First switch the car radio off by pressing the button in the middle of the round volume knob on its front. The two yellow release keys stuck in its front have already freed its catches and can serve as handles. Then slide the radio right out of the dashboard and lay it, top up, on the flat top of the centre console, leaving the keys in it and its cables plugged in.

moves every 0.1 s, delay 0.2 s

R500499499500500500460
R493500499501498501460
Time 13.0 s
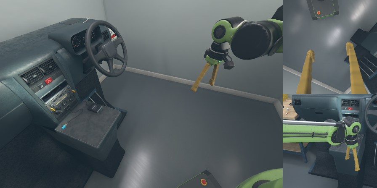C545 R574604369500600500409500458096e638493248

R481502499503496502460
R467503499505493504460
R456505499506490505460
R451507500507490506460
R448507500508490507460
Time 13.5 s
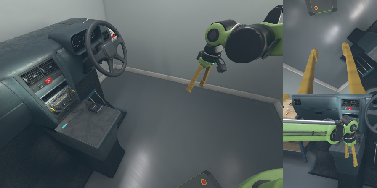C545 R560606368495600506414499449066e637493250

R449506499507490507462
R448507499507490507500
R448508500507491508500
R448507499507491508500
R449506499506491508500
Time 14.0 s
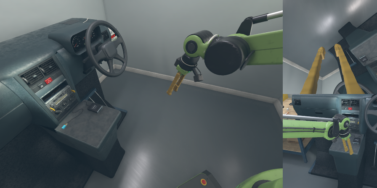C545 R531611368481597517425497434021e632493257

R448506499506492508500
R448507499506493508500
R449507499506493508500
R448506500506492509500
R449506500506493509500
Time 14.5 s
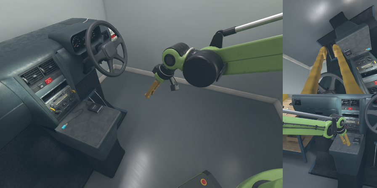C545 R502616366465591524436496423019e622494266

R449507499506494508500
R448507499506494508500
R448506499505494508500
R449506499505494509500
R449507499506495509500
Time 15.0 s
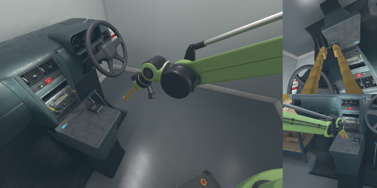C545 R473620365450582527446495416019e607497274

R448507500506495508500
R448506500505495508500
R449506500505496509500
R449507499505496509500
R449507499505496508500
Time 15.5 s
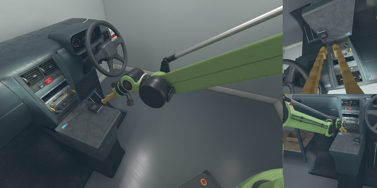C545 R444624364435570530455496411019e589504282

R449506500505496508500
R449506499505496508500
R449507499505497509500
R449507499505497509500
R449506500505497509500
